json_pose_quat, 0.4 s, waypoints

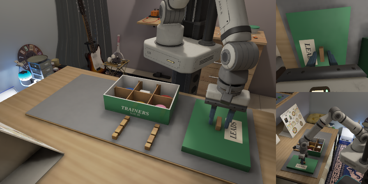R 370 494 49, 0 0 -100, 44 -90 0, 36. Camera 858 672 456, -54 -64 -54, -76 65 -1
{"arm": {"position": [0.370, 0.494, 0.049], "rotation": [0.001, 0.974, 0.225, -0.002], "gripper": 0.036}}

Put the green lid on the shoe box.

{"arm": {"position": [0.370, 0.494, 0.048], "gripper": 0.000}}
